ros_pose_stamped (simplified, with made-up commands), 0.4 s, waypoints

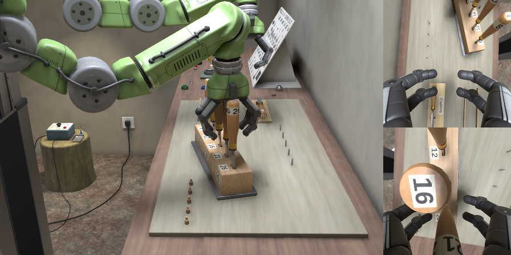R 483 -26 130, 0 6 -100, 97 25 2, 60, tips 18 -38 139, 18 38 139, -18 38 139, -18 -38 139. L 546 271 201, 1 -34 -94, -100 -3 0, 35, tips 18 25 131, 18 -25 131, -18 -25 131, -18 26 131. Base. Camera 472 -992 535, -7 92 -38, 100 6 -3
right_pose: {position: {x: 0.4833, y: -0.0264, z: 0.1297}, orientation: {x: -0.613, y: -0.790, z: -0.023, w: 0.017}}
right_gripper: {position: 0.0597}
right_thumb: {thumb_x: 0.0184, thumb_y: -0.0378, thumb_z: 0.1390}
right_index: {index_x: 0.0184, index_y: 0.0379, index_z: 0.1386}
right_middle: {middle_x: -0.0184, middle_y: 0.0381, middle_z: 0.1385}
right_ring: {ring_x: -0.0184, ring_y: -0.0382, ring_z: 0.1387}
left_pose: {position: {x: 0.5461, y: 0.2708, z: 0.2007}, orientation: {x: 0.707, y: -0.686, z: 0.124, w: 0.121}}
left_gripper: {position: 0.0345}
left_thumb: {thumb_x: 0.0184, thumb_y: 0.0254, thumb_z: 0.1307}
left_index: {index_x: 0.0184, index_y: -0.0252, index_z: 0.1310}
left_middle: {middle_x: -0.0184, middle_y: -0.0251, middle_z: 0.1305}
left_ring: {ring_x: -0.0184, ring_y: 0.0256, ring_z: 0.1308}
base: {forward: 0.0000, left: 0.0000, turn_left: 0.000}

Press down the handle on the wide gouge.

right_pose: {position: {x: 0.4734, y: -0.0290, z: 0.1197}, orientation: {x: -0.613, y: -0.790, z: -0.018, w: 0.022}}
right_gripper: {position: 0.0589}
right_index: {index_x: 0.0184, index_y: 0.0378, index_z: 0.1387}
right_middle: {middle_x: -0.0184, middle_y: 0.0380, middle_z: 0.1386}
right_ring: {ring_x: -0.0184, ring_y: -0.0381, ring_z: 0.1388}
left_pose: {position: {x: 0.5461, y: 0.2708, z: 0.2007}, orientation: {x: 0.707, y: -0.686, z: 0.123, w: 0.121}}
left_gripper: {position: 0.0337}
left_thumb: {thumb_x: 0.0184, thumb_y: 0.0247, thumb_z: 0.1309}
left_index: {index_x: 0.0184, index_y: -0.0246, index_z: 0.1303}
left_middle: {middle_x: -0.0184, middle_y: -0.0253, middle_z: 0.1302}
left_ring: {ring_x: -0.0184, ring_y: 0.0252, ring_z: 0.1301}
base: {forward: -0.0005, left: -0.0005, turn_left: 0.000}
